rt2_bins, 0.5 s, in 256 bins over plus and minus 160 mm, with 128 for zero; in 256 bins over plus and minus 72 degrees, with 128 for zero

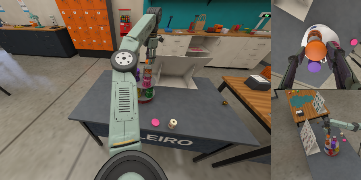R 843 -172 1078, -1 0 -100, -97 -25 1, 52. Base. Camera 239 -9 1356, 73 -8 -68, -11 -99 0

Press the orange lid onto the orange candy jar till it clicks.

0 131 125 110 128 128 128 165 128 128 128
